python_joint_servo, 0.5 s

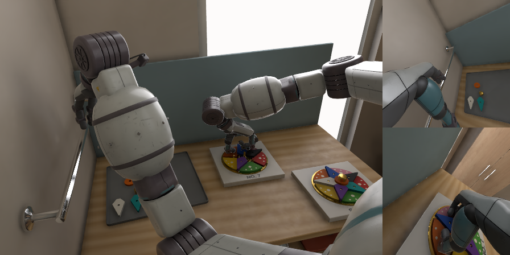R joints 77 50 -91 82 67 -109 162, 626 -463 34, -3 -3 -100, -61 -79 4, 26, tips 24 25 133, 25 89 135, 9 54 93. L joints 54 -10 -6 106 -10 -115 3, 723 71 361, 0 0 -100, -100 0 0, 119, tips 21 14 152, 30 -130 154, 6 -130 154. Torso joints 562. Base. Camera 104 377 723, 60 -63 -50, -74 -67 -5
right.servo_j([1.351, 0.878, -1.580, 1.440, 1.164, -1.909, 2.823])
right.gripper.move(0.026)
right.move_thumb(0.024, 0.025, 0.133)
right.move_index(0.025, 0.089, 0.135)
right.move_middle(0.009, 0.054, 0.093)
left.servo_j([0.938, -0.180, -0.107, 1.845, -0.179, -2.005, 0.058])
left.gripper.move(0.119)
left.move_thumb(0.021, 0.014, 0.152)
left.move_index(0.030, -0.130, 0.154)
left.move_middle(0.006, -0.130, 0.154)
torso.move(0.562)
base.move(0.000, 0.000, 0.000)

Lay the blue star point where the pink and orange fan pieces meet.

right.servo_j([1.393, 0.898, -1.573, 1.509, 1.157, -1.956, 2.792])
right.gripper.move(0.025)
right.move_thumb(0.024, 0.026, 0.134)
left.servo_j([0.939, -0.180, -0.107, 1.849, -0.179, -2.007, 0.058])
left.move_thumb(0.021, 0.013, 0.152)
